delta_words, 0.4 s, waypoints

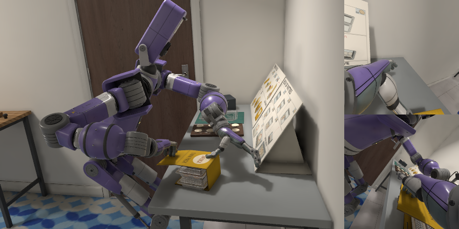R -71 487 956, 21 94 28, 42 -34 84, 0, tips 64 96 80, 23 80 104, 5 84 111, -14 78 105. L 161 471 876, -30 70 -64, -92 -3 39, 96, tips 19 37 105, 21 -129 107, 4 -130 108, -13 -131 105. Base. Camera 545, -3 30 95, 100 9 0

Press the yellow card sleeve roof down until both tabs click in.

R right 6 down 24 away 1 tipnear 4 ccw 3 tipright 4t500500499i500500500m500500500r500499500 L right 10 down 6 near 5 tipright 2t485496503i500500500m500500500r500500500
